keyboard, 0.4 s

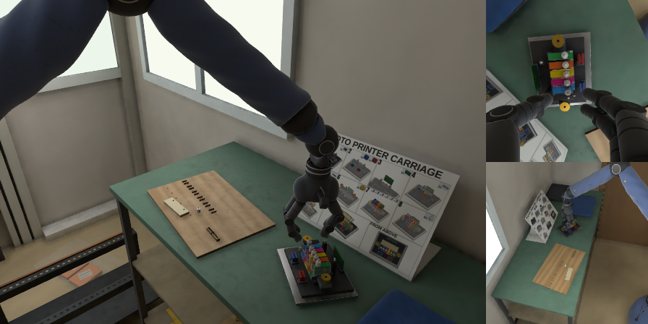R 175 616 767, -1 100 2, -100 -1 -1, 49, tips 0 -37 176, 15 35 178, -15 35 178. Base. Camera 736, 0 47 88, 100 1 0

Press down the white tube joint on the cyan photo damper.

> d31 r2 w8 k1
